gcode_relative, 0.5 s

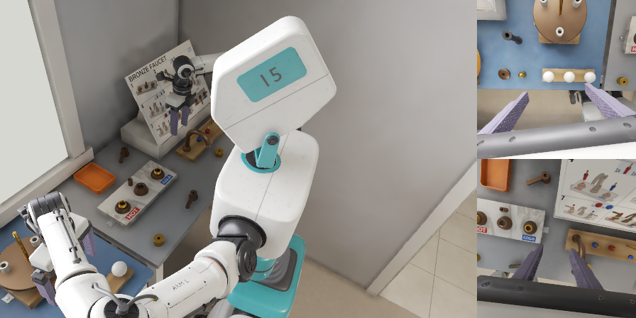R 439 -321 204, 3 1 -100, -12 -99 -1, 60. L 404 338 231, 0 0 -100, 0 -100 0, 128. Base. Camera -2 649 1087, 14 -71 -69, -94 -32 14

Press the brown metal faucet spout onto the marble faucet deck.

T1 G91 G1 X-8.3 Y-69.4 Z-24.6 A-0.1 B-0.4 C-1.5 S59.9
